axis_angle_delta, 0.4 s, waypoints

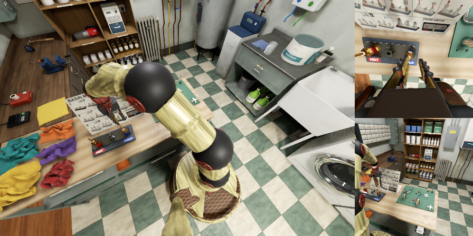R 525 372 190, 0 0 -100, 20 -98 0, 29. Base. Camera 37 172 860, 46 -19 -86, -38 -93 1

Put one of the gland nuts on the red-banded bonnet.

position: 7.9 -11.9 -1.9; rotation: -0.01 0.07 1.00 9.4; gripper: 3.8
base: 0.0 0.0 0.0
